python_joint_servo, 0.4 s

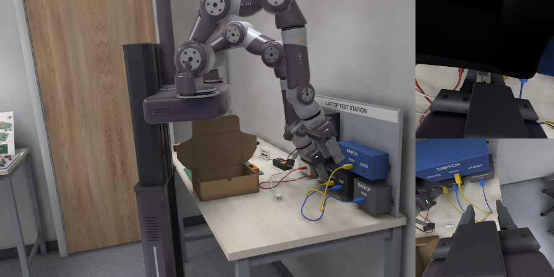R joints 6 30 45 100 -31 -23 6, 458 -183 211, 44 16 -88, 34 -94 0, 51. L joints -26 64 43 67 57 -23 -12, 472 69 57, 43 16 -89, 34 -94 0, 33. Torso joints 906. Base. Camera 219 -1294 540, -12 97 -22, 99 11 -7
right.servo_j([0.098, 0.522, 0.778, 1.753, -0.536, -0.410, 0.104])
right.gripper.move(0.051)
left.servo_j([-0.456, 1.112, 0.752, 1.161, 0.998, -0.405, -0.211])
left.gripper.move(0.033)
torso.move(0.906)
base.move(0.000, 0.000, 0.000)

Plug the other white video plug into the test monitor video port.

right.servo_j([0.098, 0.520, 0.779, 1.754, -0.534, -0.411, 0.102])
left.servo_j([-0.484, 0.950, 0.836, 1.267, 0.938, -0.420, -0.154])
